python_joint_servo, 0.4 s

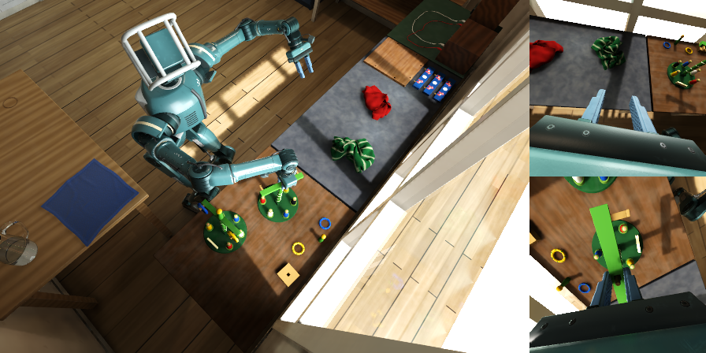R joints 109 26 -107 63 -71 91 169, 580 -194 225, 0 0 -100, -71 70 0, 21. L joints 80 68 -49 98 -87 80 -3, 531 335 327, 57 -35 -75, -52 -85 0, 44. Torso joints 338. Base. Camera 621 -699 1322, -10 42 -90, 95 31 4
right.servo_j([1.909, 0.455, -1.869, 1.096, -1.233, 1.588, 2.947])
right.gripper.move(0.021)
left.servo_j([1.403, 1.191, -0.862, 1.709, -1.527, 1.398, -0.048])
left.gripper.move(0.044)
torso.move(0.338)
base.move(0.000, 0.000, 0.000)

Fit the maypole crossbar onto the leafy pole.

right.servo_j([1.905, 0.456, -1.869, 1.100, -1.235, 1.582, 2.950])
right.gripper.move(0.000)
left.servo_j([1.392, 1.209, -0.864, 1.725, -1.538, 1.384, -0.025])
